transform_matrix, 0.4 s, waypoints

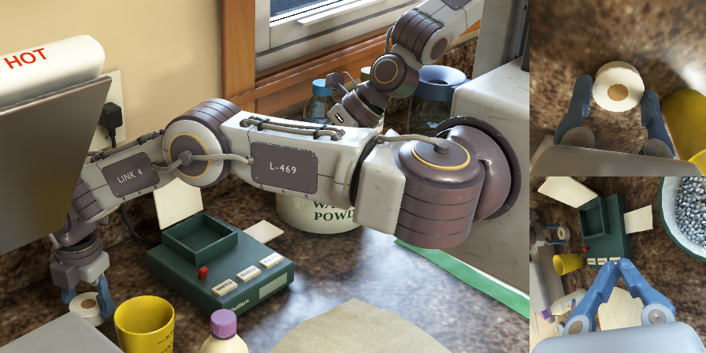R 407 -21 194, 41 49 -76, 12 -86 -49, 0. L 509 368 49, 3 -7 -100, -95 -32 -1, 57. Base. Camera -317 814 784, 62 -61 -50, -70 -72 1
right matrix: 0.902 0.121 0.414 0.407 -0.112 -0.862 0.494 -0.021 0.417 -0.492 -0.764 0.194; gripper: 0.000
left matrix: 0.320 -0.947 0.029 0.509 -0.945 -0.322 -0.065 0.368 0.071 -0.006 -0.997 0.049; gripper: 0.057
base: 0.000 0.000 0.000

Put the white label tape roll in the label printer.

right matrix: 0.902 0.120 0.414 0.407 -0.112 -0.862 0.494 -0.022 0.417 -0.492 -0.765 0.194; gripper: 0.001
left matrix: 0.591 -0.805 0.048 0.485 -0.804 -0.593 -0.053 0.225 0.071 -0.007 -0.997 0.126; gripper: 0.047
